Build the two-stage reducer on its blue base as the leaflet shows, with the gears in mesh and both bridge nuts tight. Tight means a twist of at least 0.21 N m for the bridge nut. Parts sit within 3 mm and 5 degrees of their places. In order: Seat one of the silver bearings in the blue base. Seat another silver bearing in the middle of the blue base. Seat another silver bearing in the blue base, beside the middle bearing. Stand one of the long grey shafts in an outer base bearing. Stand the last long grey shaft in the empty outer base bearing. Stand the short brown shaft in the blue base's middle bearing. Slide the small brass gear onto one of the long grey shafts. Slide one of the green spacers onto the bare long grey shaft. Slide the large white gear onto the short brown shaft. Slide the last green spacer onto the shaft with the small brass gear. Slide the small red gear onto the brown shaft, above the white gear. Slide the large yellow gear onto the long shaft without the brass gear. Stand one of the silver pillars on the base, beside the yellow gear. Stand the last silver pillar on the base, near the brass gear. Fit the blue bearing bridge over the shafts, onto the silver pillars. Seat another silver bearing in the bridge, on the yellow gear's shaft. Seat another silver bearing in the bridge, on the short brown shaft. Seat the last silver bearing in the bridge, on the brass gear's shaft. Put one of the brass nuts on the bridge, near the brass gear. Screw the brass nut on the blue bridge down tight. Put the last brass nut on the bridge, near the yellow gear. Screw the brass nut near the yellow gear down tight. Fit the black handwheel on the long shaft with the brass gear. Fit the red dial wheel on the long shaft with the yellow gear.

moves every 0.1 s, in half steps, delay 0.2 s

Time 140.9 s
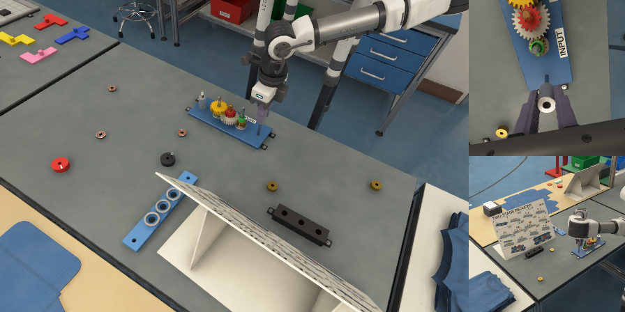C552 R533645396500600500551500586021e617557410

hold
hold
hold
R500516500
R500536500
R500548500
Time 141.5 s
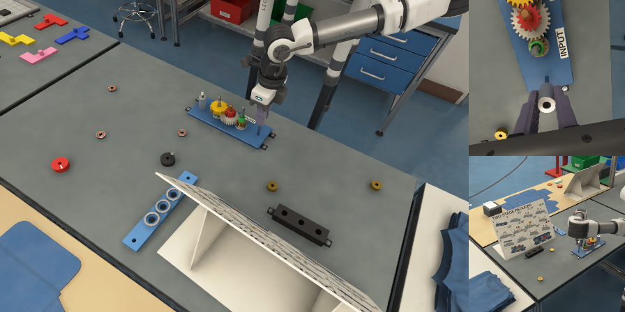C552 R533646396500600500551500586021e617557409

R500548500
R500536500
R502522500
R502510500
hold
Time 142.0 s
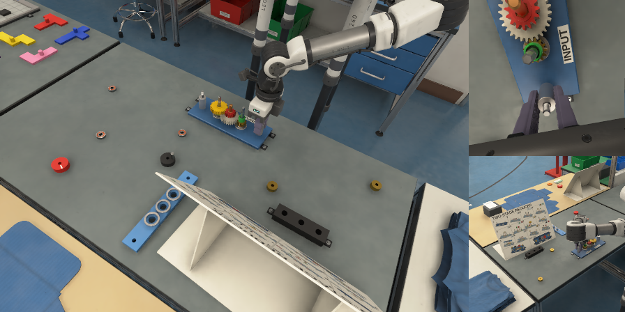C552 R533657396500600500551500586021e616564406

hold
R500500500500500500511
hold
hold
hold
R500488500
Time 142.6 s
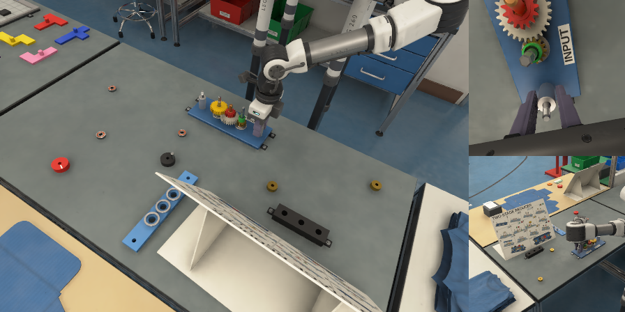C552 R534659396500600500551500586032e616564406

R500466500
R498436498
R493408495
R475398487500500500540
R450402479500500500540
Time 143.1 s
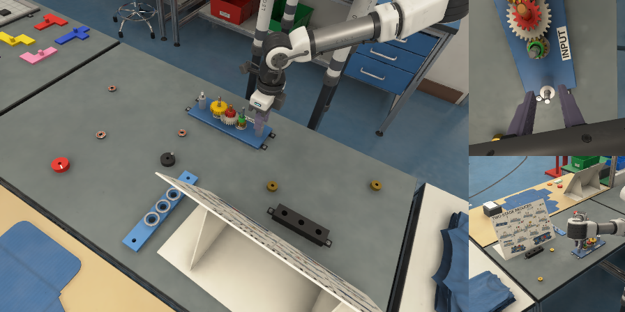C552 R533648396500600500551500586032e616560408

R427424467502492500540
R409454459502478500540
R400478455500464500540
R402492455500456500540
R405498454500450502540
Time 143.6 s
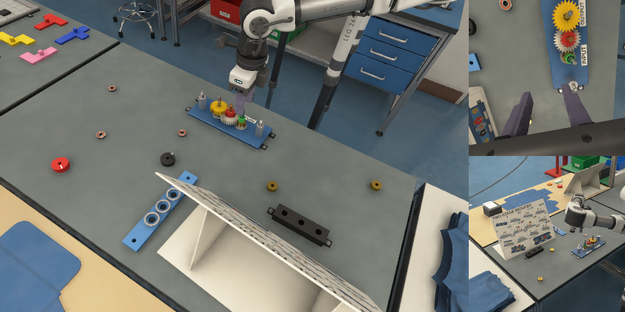C552 R516629388500600500541500591049e605549403

R410500449500446500539
R417500441498444500500
R426502435498442500500
R437510428498442500500
R443522423500440500500
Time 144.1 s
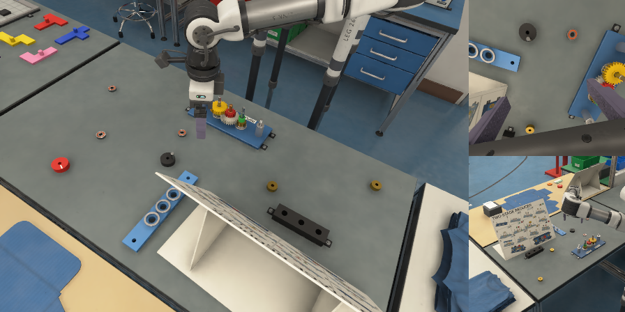C552 R491628374500600500493500600110e580549391

R448536424500440502500
R451550427498442500500
R455560430498444500500
R456566432498446500500
R458572432498452500500
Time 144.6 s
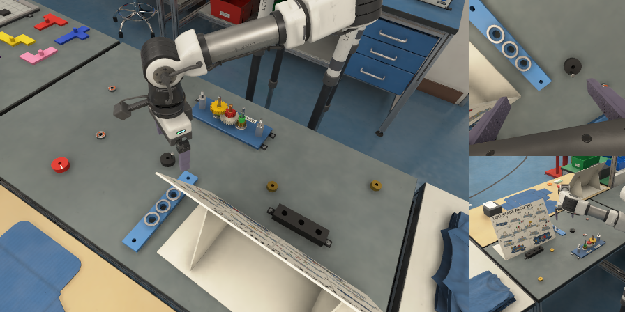C552 R476636354501600501442500582110e560557387

R458574434498458500500
R468568448498466500500
R483558471498480500500
R495540489498492500500
hold
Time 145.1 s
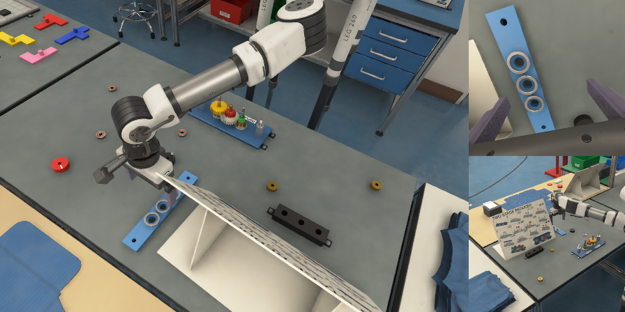C552 R466654338500600501415500553110e540572386

hold
hold
R503514497
R505524495500498500500
R503528497
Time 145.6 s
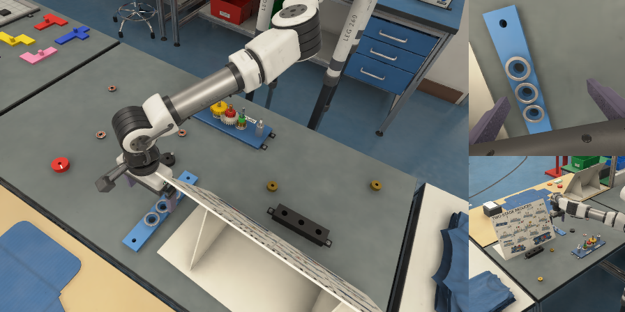C552 R466658338500600500415500552110e538576386

R502524500
R500516502
R500508500
hold
hold
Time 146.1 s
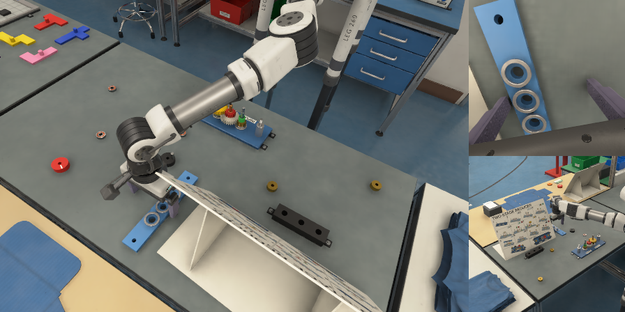C552 R467664337500600500414500551110e537579387

R500498500500500500460
R500498500500500500460
R500500500500500500460
R500500500500500500460
R500500500500500500460
R500500500500500500460
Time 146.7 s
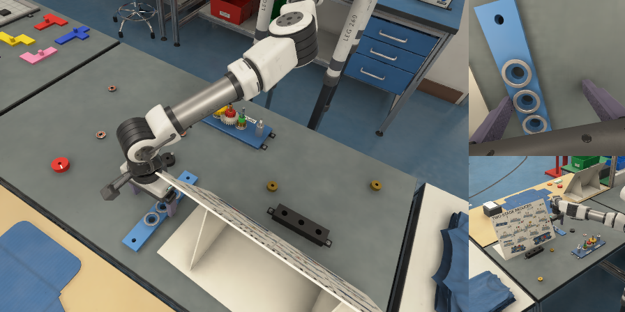C552 R467664337500600500414500551090e537579387

R500500500500500500460
R498500500500500500460
R498500500500500500460
R500500500500500500490
R500500500500500500490
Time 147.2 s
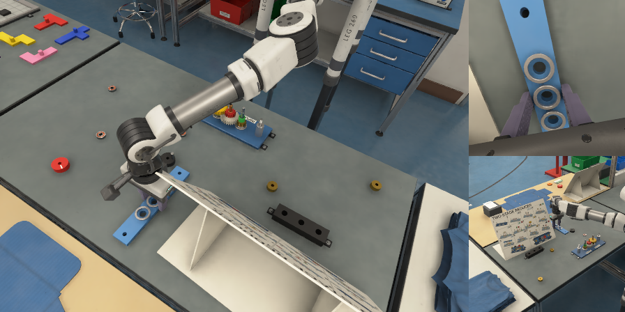C552 R467664337500600500414500551042e537579387

R500500500500500500490
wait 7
R503478505500504500500
R509454514500510500500
R525442539500524500500
R545444570500538500500
R554452584500548500500
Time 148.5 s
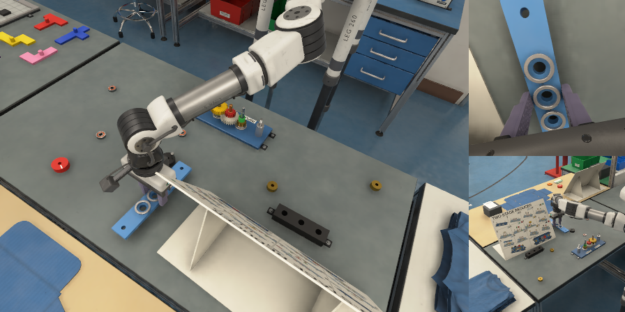C552 R468658339500600500417500556042e540576386

R557458588502554500500
R554462586502560500500
R554462584502562500500
R552464585502564500500
R554468584500566500500
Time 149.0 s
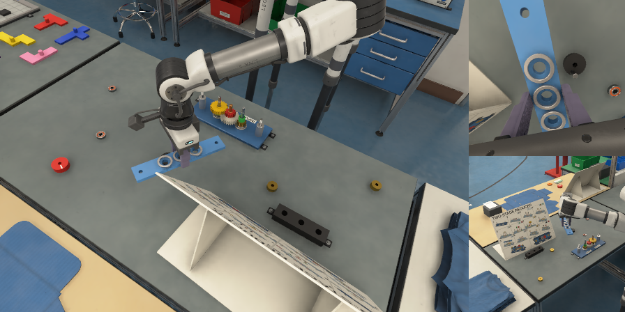C552 R482646362500600499454501589042e563561386

R554474586500564500500
R555478588502562500500
R555484590502562500500
R558490591500558500500
R560496593500552500500
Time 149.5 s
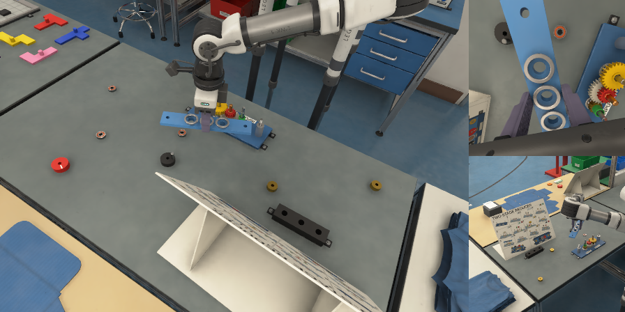C552 R496640383500600500506501600042e581552391

R557498590502546500500
R543504570502532498500
R527508545500518500500
R513506522
R504502507
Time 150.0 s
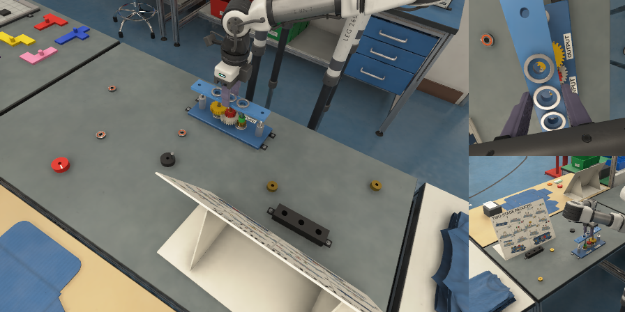C552 R511639407500600499550500587042e594548397

hold
hold
R500514500
R498528500
R498522500
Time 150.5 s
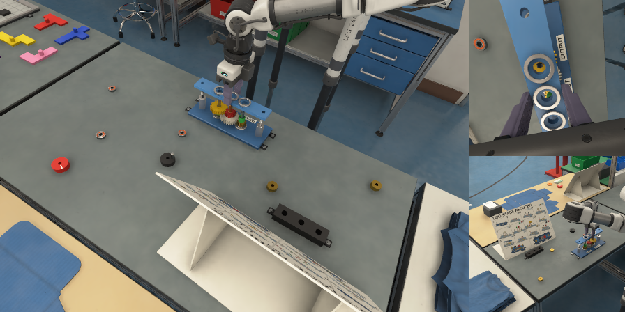C552 R512640408500600500551500586042e595549397

hold
hold
hold
hold
R500502500
R500508500
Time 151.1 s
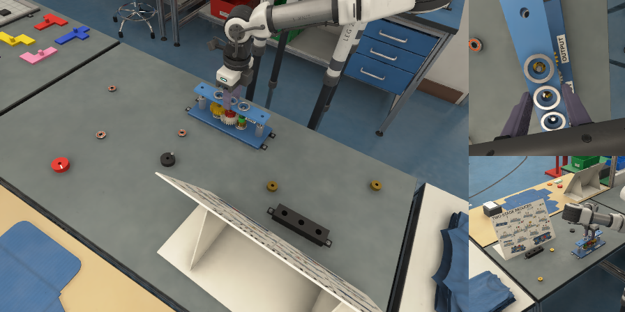C552 R512644409500600500551500586042e594551396

R500510500
R500510500
R500510500
R500510500
R500508500
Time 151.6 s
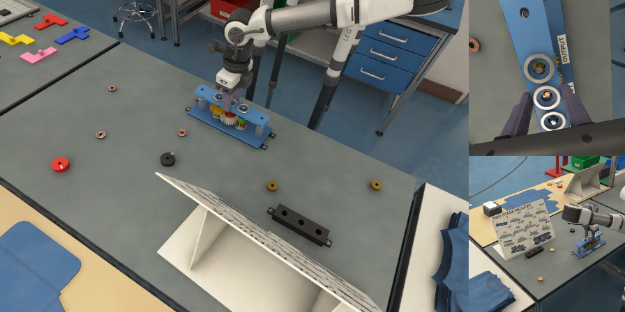C552 R512647409500600500551501586042e594552395

R500508500
R500510500
R500514500502500500500
R500498500
R500498500500500500500
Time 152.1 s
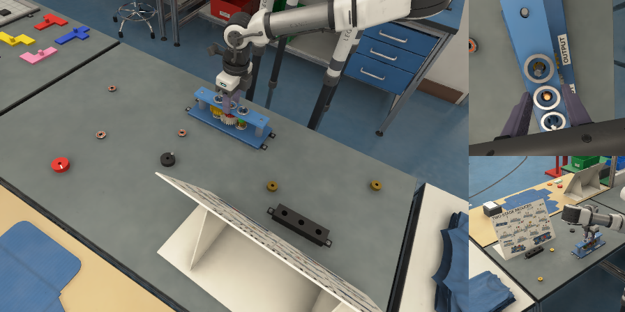C552 R512648409500600499551501586042e593553395

hold
hold
hold
hold
R500500500
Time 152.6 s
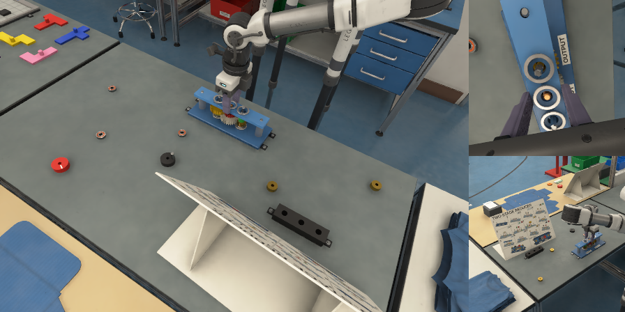C552 R512648409500600500551500586042e593553395

R498500498
R500502498
hold
R502502498
hold
R504502499
hold
R502502502
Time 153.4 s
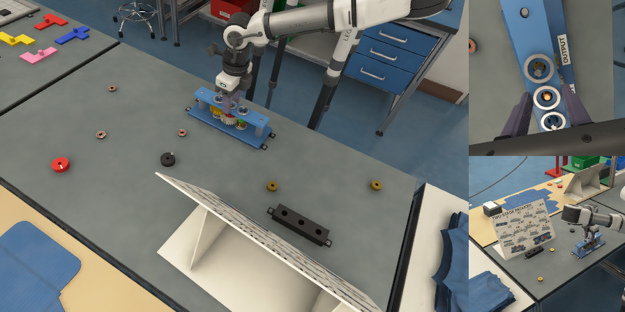C552 R512648409500600500551500586042e593553395

R501502504
hold
R498500502
R498498500
R498500500
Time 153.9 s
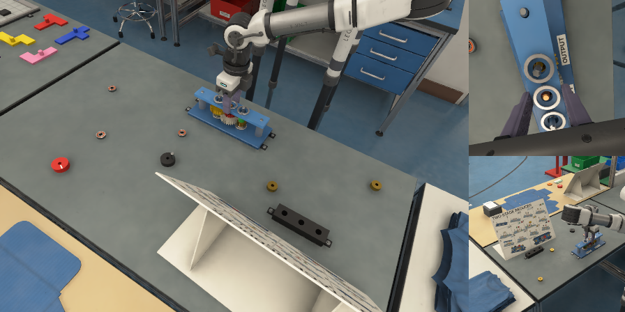C552 R512649409500600500551500586042e593553395

R498502498
R498502498
R500502498
R500502498
hold
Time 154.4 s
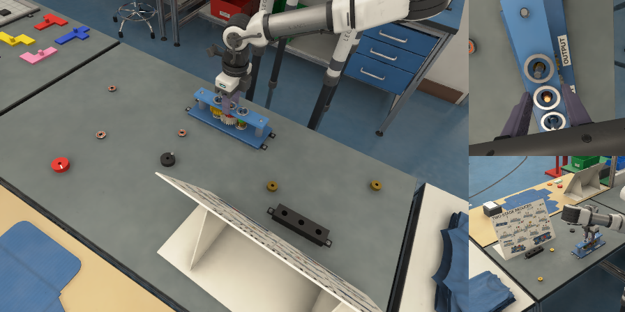C552 R511649409500600500551500586042e592554394

R500500500
R502500500
hold
R500500500
hold
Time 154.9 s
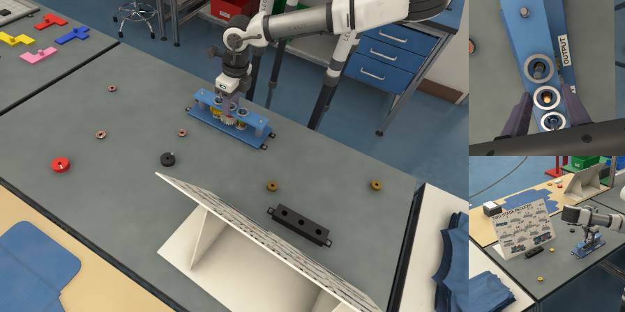C552 R512650409500600500551500586042e592554394

hold
R500500500
R500504500
R500508500
R500510500
R500510500
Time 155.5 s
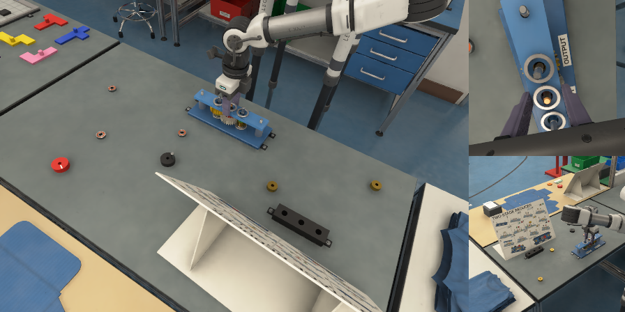C552 R512651409500600500551500586042e592554394

hold
R500500498
R500500500
hold
hold
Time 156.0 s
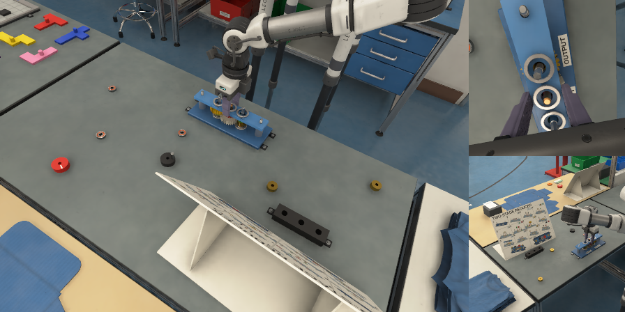C552 R512651409500600500551500586042e592555394

hold
hold
R500502500500500500510
hold
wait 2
R500498500
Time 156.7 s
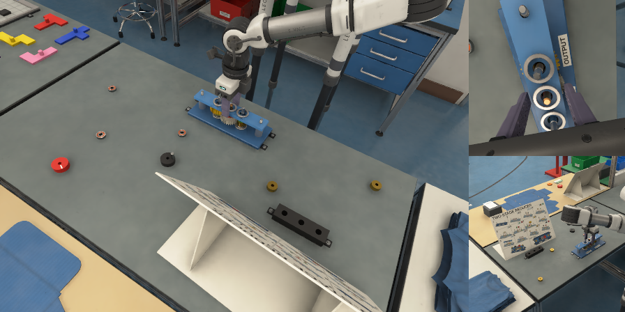C552 R512651409500600500551500586052e592555394

R500482500
R498458500
R472444494
R435442484
R400462476
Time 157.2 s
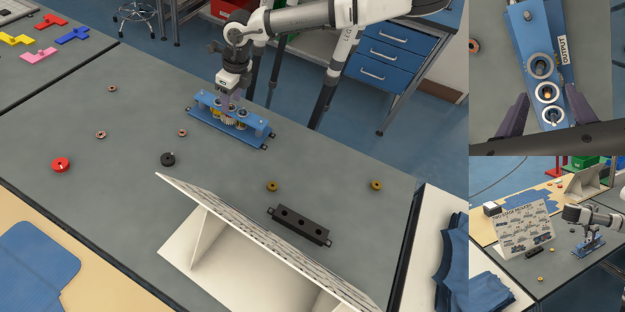C552 R511647409500600500551500586052e593552395

R383486471
R376502471
R378510470
R379518472
R378524470
